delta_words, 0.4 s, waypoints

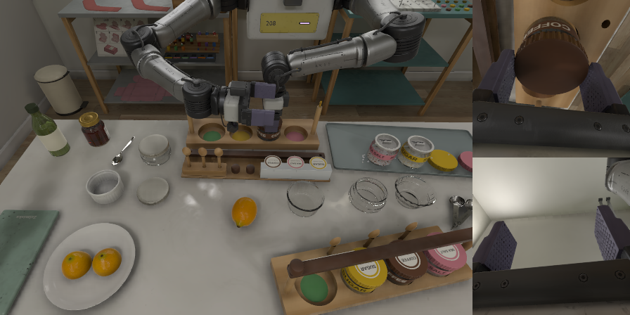R 78 399 538, 99 0 -12, 12 0 99, 94. L 104 561 677, 0 100 0, 0 0 100, 77. Base. Camera 646, 0 74 68, 100 1 0

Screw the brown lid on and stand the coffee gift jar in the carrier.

R right 0 L up 1 tipaway 0 open 12 B500501500
